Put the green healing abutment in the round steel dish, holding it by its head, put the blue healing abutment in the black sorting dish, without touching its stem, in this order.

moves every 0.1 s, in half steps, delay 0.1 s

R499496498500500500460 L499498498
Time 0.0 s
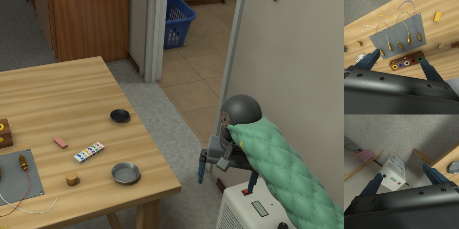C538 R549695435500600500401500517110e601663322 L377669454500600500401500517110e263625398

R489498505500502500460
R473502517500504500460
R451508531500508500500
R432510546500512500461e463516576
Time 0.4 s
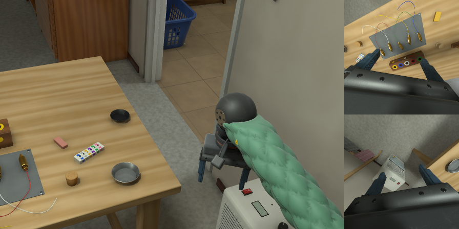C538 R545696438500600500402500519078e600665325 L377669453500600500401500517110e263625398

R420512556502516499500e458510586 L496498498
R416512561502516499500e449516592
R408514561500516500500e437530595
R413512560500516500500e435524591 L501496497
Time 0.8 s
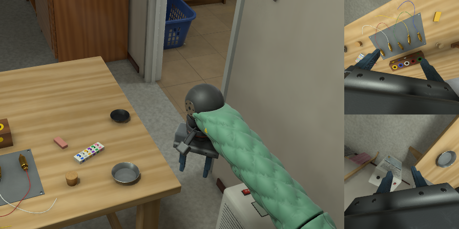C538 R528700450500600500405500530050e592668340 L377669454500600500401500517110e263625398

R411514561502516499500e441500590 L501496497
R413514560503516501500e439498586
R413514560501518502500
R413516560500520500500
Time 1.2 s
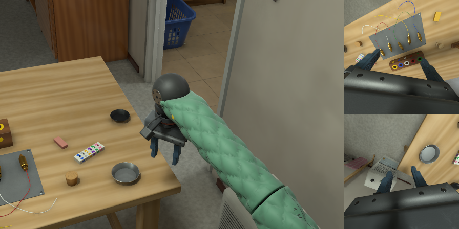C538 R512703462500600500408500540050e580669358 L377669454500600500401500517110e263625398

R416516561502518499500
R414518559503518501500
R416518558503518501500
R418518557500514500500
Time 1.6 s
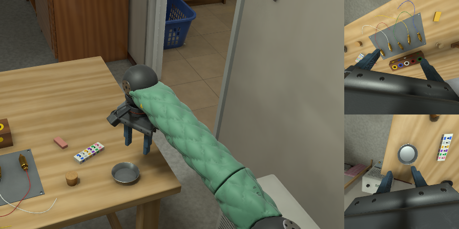C538 R491708478500600500416500554050e565672373 L377669454500600500401500517110e263625398

R423518554500510500500e411512561
R428520551503510501500e413516553
R436520545503510501500
R445518540503510501500
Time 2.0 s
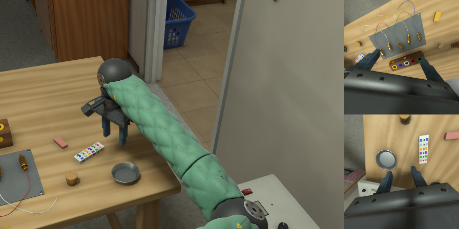C538 R474712490500600499421501561050e548675385 L376669454500600500401500517110e263625398

R452516533503510501500
R459514529500508500500
R467510523500506500500
R474506519503506501500
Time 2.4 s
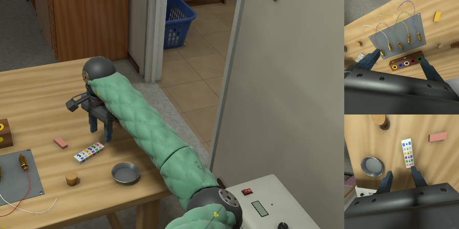C538 R464716497500600499425501566050e536675392 L377669454500600500401500517110e263625398

R480504513503504501500
R488502508
R492500503500502500500
hold
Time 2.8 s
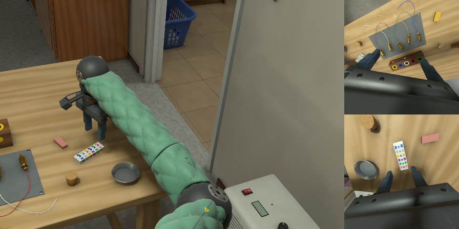C538 R460718500500600500426500568050e531675395 L377669454500600500401500517110e263625399

hold
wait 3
R502494496
hold
hold
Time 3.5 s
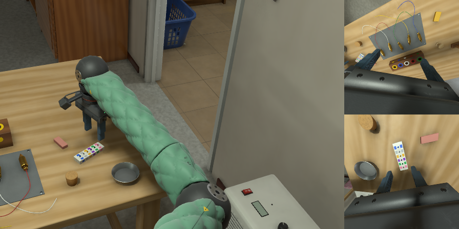C538 R460718500500600500427500568050e531675395 L377669454500600500401500517110e263625399

R502496496
hold
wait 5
R500512500500498500464
R498528501
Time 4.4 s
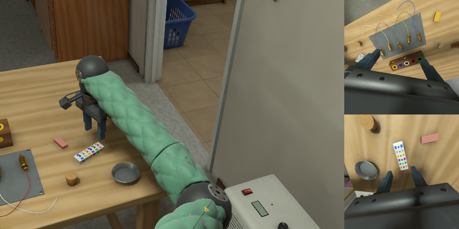C538 R460718500500600500427500568050e531675395 L377669454500600500401500517110e264625399

R498540501500496500500e472522501
R498544501
R499540498
R502528499
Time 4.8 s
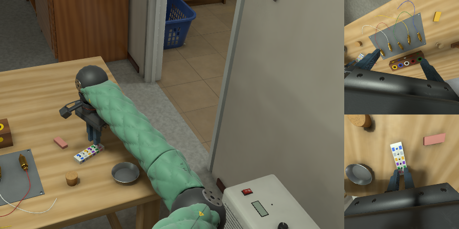C538 R459727501500600500425501566014e529678394 L377669454500600500401500517110e263625399

R502518499
R501510497
R501508497
R501508497
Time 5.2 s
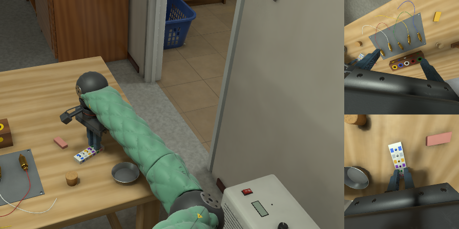C538 R460731501500600500425501567014e528680394 L377669454500600500401500517110e264625399

hold
hold
hold
R501496497501498502493
hold
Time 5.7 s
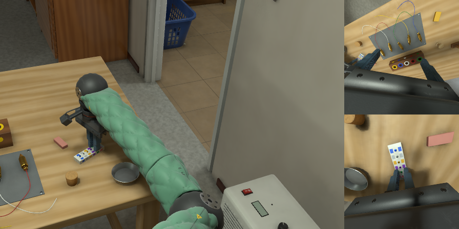C538 R459732501500600500425501567014e528680394 L377669454500600500401500517110e263625399

R503498498500500500500
R502498499500500500497
hold
hold
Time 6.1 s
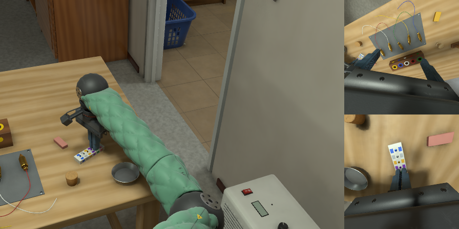C538 R460732501500600500425500566004e528680394 L377669454500600500401500517110e264625399

R502494496500500500509
R502490496
R501486497
R501486497
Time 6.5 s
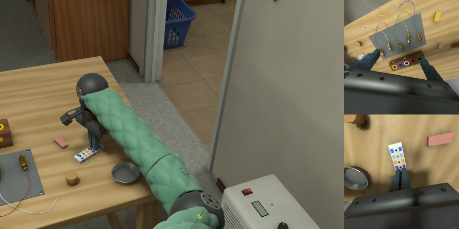C538 R460732501500600500425500566004e528680394 L377669454500600500401500517110e264625399

R501488497
hold
hold
hold
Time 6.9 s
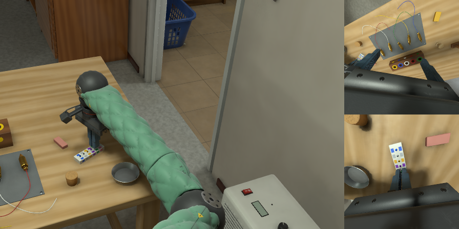C538 R459730501500600500425500566004e528679394 L377669454500600500401500517110e264625399

R502480499
R506464494
R524458478
R546468457
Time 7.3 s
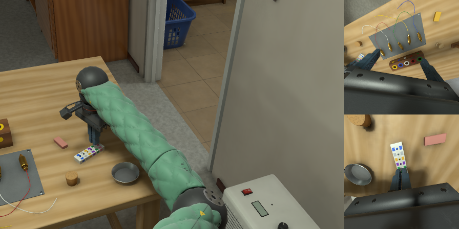C538 R460726500500600500425500566004e529678394 L377669454500600500401500517110e264625399

R564484440e557516463
R571498433e563522453
R571506433e561520451
R563506439
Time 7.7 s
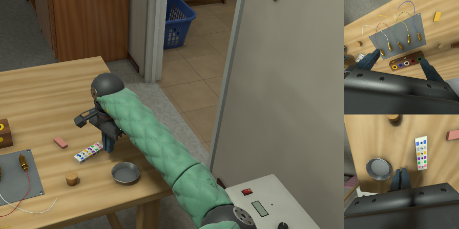C538 R471723490500600501425500566004e544680385 L377669453500600500401500517110e263625399

R551504451
R541502460
R529500472
R521500482
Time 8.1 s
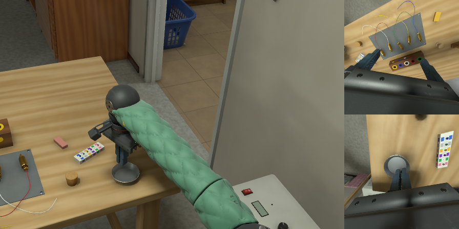C538 R483725478500600500425500566004e556682376 L377669454500600500401500517110e263625398

R510498489 L501496497
R504498495
hold
hold
hold
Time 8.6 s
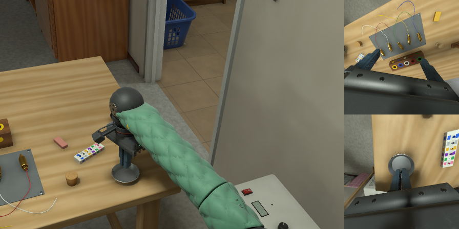C538 R485725477500600500425500566004e558682374 L376669454500600500401500517110e263625398

hold
L503498498
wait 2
L501496497
hold
R501500497
R502514499
R503528498
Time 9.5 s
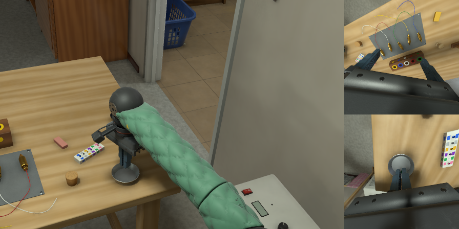C538 R485725477500600500425500566004e558682374 L376669454500600500401500517110e263625398

R502534496
R502532496
R501522497
R501512497
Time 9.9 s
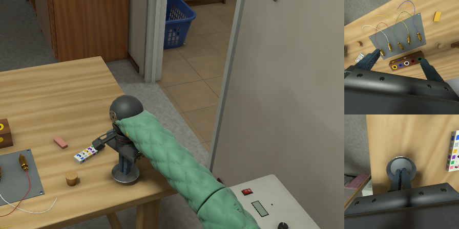C538 R485732477500600500425500566004e558684373 L377669454500600500401500517110e263625398

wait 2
R502498499
hold
R502498499500500500510
R501498497500500500508
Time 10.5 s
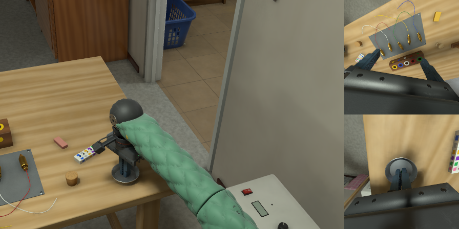C538 R485734477500600500425500566004e557685372 L376669454500600500401500517110e263625398

hold
hold
R502492499
R502476499
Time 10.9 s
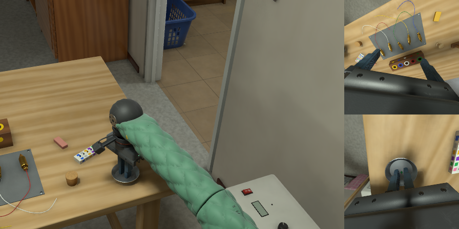C538 R485734477500600500425500566012e557685372 L377669454500600500401500517110e263625398

R497460499e487494513
R475450509e473494524
R448452519500500500530
R426470528
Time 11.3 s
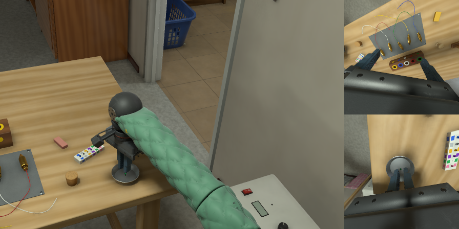C538 R483728477500600500425500566012e556683374 L377669454500600500401500517110e263625398

R418492531
R420500530
R427500527
R439498523e433504536
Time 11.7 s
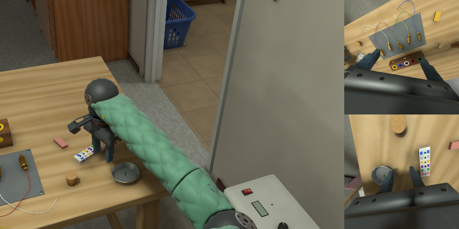C538 R466725484500600499425501566042e543682385 L376669454500600500401500517110e263625398

R448498519
R456498514
R467496512
R477498508
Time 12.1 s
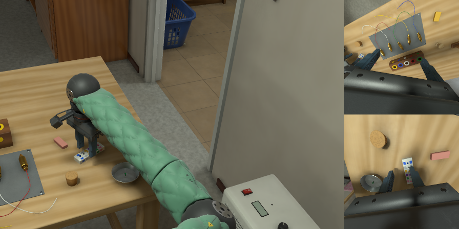C538 R456725489500600499425501566042e533682390 L377669454500600500401500517110e263625399

R486500504
R493498500
hold
hold
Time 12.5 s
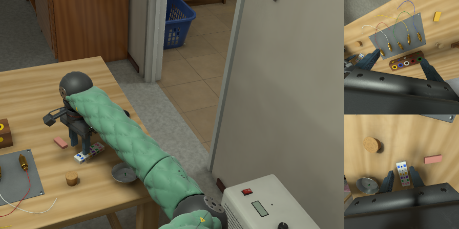C538 R451725491500600500425501566042e530681392 L376669454500600500401500517110e264625399

L502496496
hold
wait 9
R500512496500500500471
R498526494
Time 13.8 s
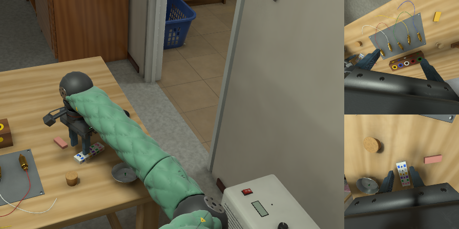C538 R451725491500600500425500566042e530681392 L377669454500600500401500517110e263625399

R498528494
R501518497
R501512497
R501508497
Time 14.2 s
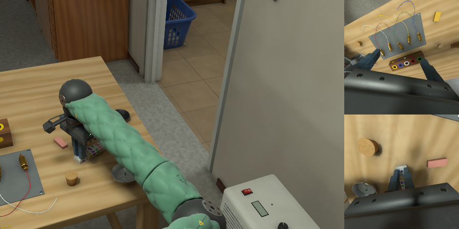C538 R450731490500600499425501566013e529683391 L377669454500600500401500517110e263625399

R501504497
hold
hold
hold
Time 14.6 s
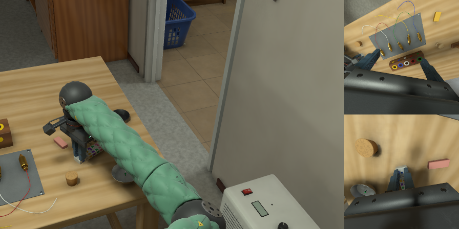C538 R450733490500600500425501566013e529684391 L377669454500600500401500517110e263625399

R502496499501502502493
hold
R501496497500500500500
R501496497
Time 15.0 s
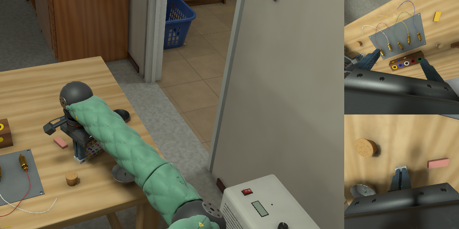C538 R450733490500600500425500567004e530684391 L376669454500600500401500517110e263625399

R501494497
R502490499
R502486499e484502505
R501486497
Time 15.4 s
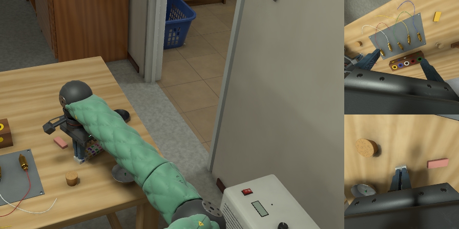C538 R450732490500600500425500566005e529684391 L376669454500600500401500517110e263625399

R502490496
hold
hold
hold
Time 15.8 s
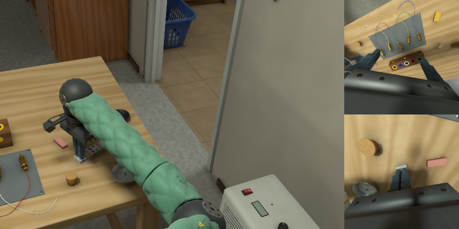C538 R450730490500600500425500566005e529684391 L377669454500600500401500517110e263625399

R501476497
R503456505502500499500
R519458538505500497500
R535472573507500496500
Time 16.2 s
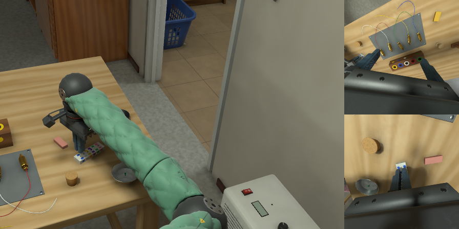C538 R451725492501600501425500566005e530682392 L377669454500600500401500517110e263625399

R546488594508500495500e454466536
R548498602510500494500
R548502602513500494500
R548500602513500494500
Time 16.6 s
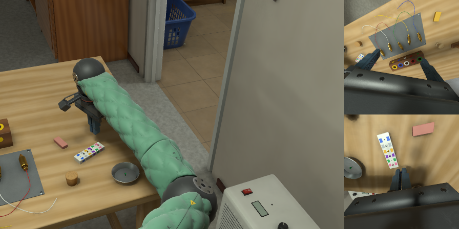C538 R460724512505600506425500566005e524674398 L377669454500600500401500517110e264625399

R547500600512500492500
R546500594512500492500
R540500581510500494500
R533498562510500496500
